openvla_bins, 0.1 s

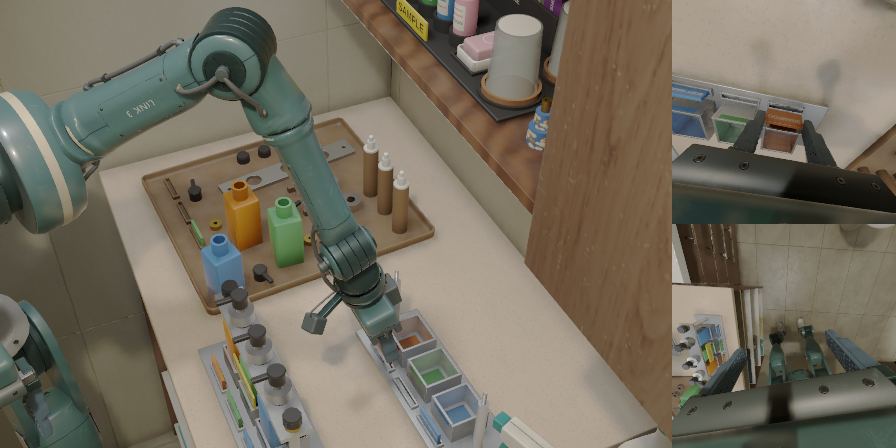R -329 217 822, 2 74 68, -78 44 -46, 110. L 67 169 1298, 25 64 73, -40 -61 68, 51. Base. Camera 1063, -2 -74 -67

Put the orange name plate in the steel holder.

128 128 128 128 128 128 255 128 129 129 128 128 128 107 128 128 128
